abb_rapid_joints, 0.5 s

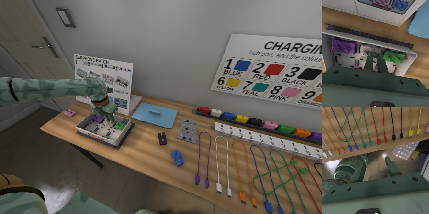R joints 121 107 -96 135 139 -127 74, 304 -439 931, 1 0 -100, 0 -100 0, 56. L joints 112 76 -116 111 110 -87 61, 446 404 806, 0 1 -100, 0 -100 -1, 12. Torso joints 223. Base. Camera 195 28 1259, 67 24 -70, 34 -94 0
T_ROB_R: MoveAbsJ [121.4,107.5,-95.5,135.4,139.1,-126.8,73.5], vmax, fine, tool0;
T_ROB_R: g_MoveTo 55.9;
T_ROB_L: MoveAbsJ [112.3,75.8,-116.5,111.1,110.3,-86.6,60.6], vmax, fine, tool0;
T_ROB_L: g_MoveTo 11.8;
Set_torso [222.6];
Set_base [0.0,0.0,0.0];

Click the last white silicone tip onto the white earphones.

T_ROB_L: MoveAbsJ [112.2,75.7,-116.5,111.0,110.3,-86.4,60.5], vmax, fine, tool0;
T_ROB_L: g_MoveTo 26.8;
